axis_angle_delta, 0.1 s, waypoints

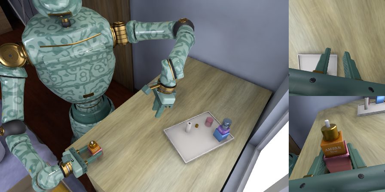R 496 -54 799, -31 93 -21, 95 31 0, 46. L 530 222 954, -2 -23 -97, -98 19 -2, 29. Base. Camera 951 -36 1542, -63 30 -71, 43 90 0

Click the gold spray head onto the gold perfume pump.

right position: 0.0 0.1 -0.2; rotation: -0.13 -0.17 -0.98 0.6; gripper: 3.8
left position: 1.5 7.5 -0.1; rotation: -0.11 -0.01 0.99 24.0
base: 0.0 0.0 0.0
